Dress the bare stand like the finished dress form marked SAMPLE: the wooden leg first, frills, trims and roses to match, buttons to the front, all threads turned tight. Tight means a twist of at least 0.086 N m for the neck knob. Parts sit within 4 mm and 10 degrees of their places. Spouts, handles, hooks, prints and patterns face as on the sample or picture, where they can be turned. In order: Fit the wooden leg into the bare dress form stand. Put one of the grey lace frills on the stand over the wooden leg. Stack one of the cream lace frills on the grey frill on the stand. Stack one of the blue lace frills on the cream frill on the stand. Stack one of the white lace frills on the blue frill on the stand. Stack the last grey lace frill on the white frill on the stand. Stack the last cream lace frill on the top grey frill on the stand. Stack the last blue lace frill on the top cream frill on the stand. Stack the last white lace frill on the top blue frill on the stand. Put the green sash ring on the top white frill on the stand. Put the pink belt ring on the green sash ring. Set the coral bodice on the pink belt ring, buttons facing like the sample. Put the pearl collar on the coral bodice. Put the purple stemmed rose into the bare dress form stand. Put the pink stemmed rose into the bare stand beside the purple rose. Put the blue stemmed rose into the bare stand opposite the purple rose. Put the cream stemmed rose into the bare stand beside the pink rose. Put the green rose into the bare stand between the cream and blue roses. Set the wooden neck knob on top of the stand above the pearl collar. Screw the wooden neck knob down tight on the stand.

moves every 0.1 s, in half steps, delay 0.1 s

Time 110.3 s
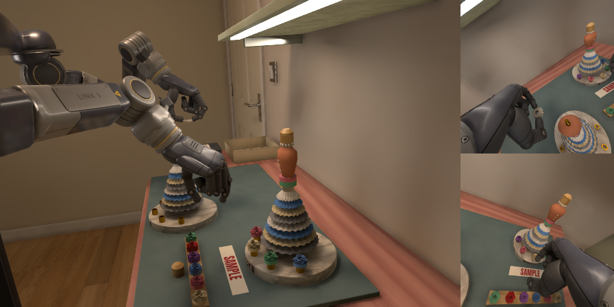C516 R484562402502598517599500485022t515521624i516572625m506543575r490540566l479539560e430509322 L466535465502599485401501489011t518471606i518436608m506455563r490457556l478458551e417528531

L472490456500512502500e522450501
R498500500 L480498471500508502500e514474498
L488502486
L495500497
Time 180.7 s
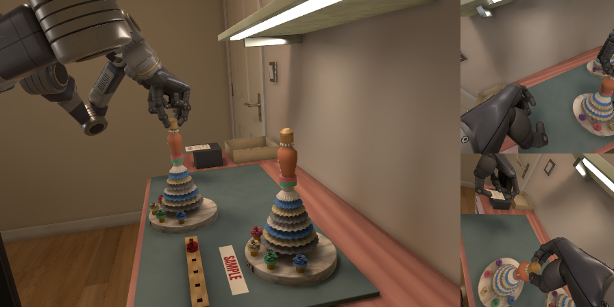C516 R460532453500600500574501567016t515531624i524563625m506561625r490541557l479540552e456481358 L446535507507594466402500481022t517479607i517428608m506456574r490460566l479461560e366540547

R498498500500600500500e509466608
R498498500500600500500e501470609
R498498502500598500500e494474604
R498498500498594500500
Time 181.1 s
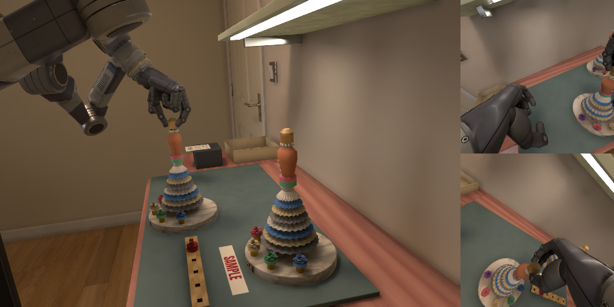C516 R460532454500600501600500499017t514530624i524563625m506561625r490542556l478541551e458473379 L445535507507594467402500480022t517479607i517428608m506456574r490460566l479461560e366540547

R498498500498562500500
hold
hold
hold
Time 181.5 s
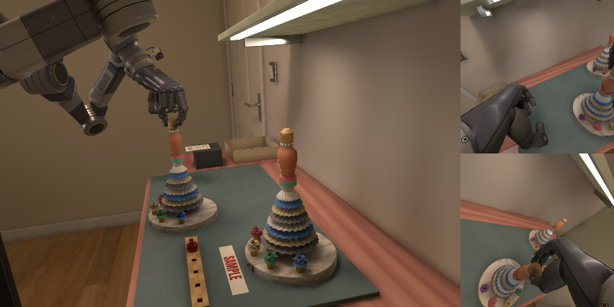C516 R460532454500600500589500455017t513530624i523562625m506561625r490542556l478541551e457473392 L445535508507594466402500481022t517479607i517428608m506456574r490460566l479461560e366540547

Rt502511497i499496499m500495498r500501499
R500498500500498502500t501504499i500498499m500498499r500501500
R500498500500496502500t500499500i500501500m500501500r500499500
R498498498500488500500t500498500i500502500m500502500r500499500
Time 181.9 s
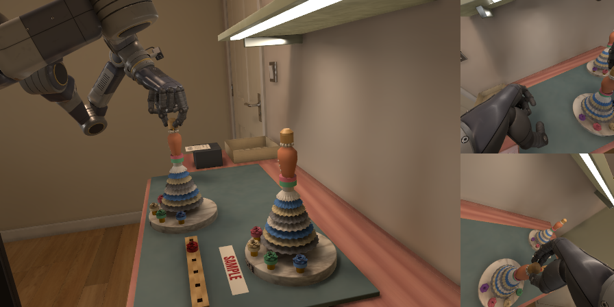C516 R460532454500600500590500456018t513529624i524563625m506562625r490542556l478541551e457473392 L445535507507594466402500481022t517479607i517428608m506456574r490460566l479461560e366540547

R498498498500452500500t500498500i500504500m500503500e500490458
R498500498500412502500t500497500i500504500m500504500
R497500494500396502500t501494500i500506500m500509500r500499504l501498502e501508393
R497500492500394500500t501495500r500499503l500498505
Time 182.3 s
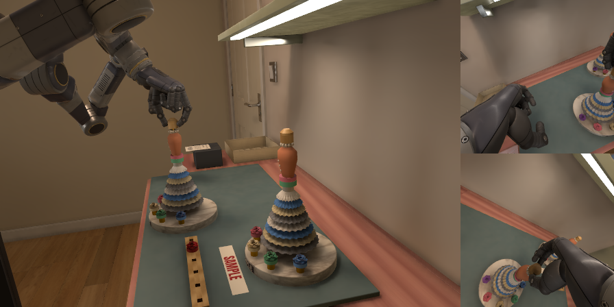C516 R460532454500600500600500501026t513526624i524567625m506566625r490541556l478541551e457472382 L445535508507594466402500480022t517479607i517428608m506456574r490460566l479461560e366540547

R497500494500394500500t501497500i500503501m501504500r500499506l500498505e492540386
R498500498500396500500t501499500i500502501r500500505e485542397
R498498498500404500500r500499503e484542417
R498498498502412502500r500500502l501500502
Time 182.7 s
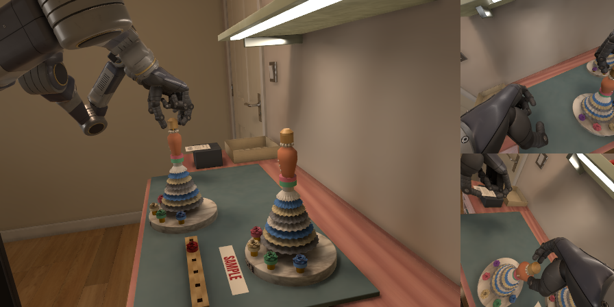C516 R460532453500600499570500572035t515522624i524572626m507572625r490540563l478539556e455478359 L445535507507594466402500481022t517479607i517428608m506456574r490460566l479461560e366540547

R500500500502416502500r500500502
R500500498502416500500e502562488
R500500498500414500500r500500502l500500502e507546505
R500498498500408500500
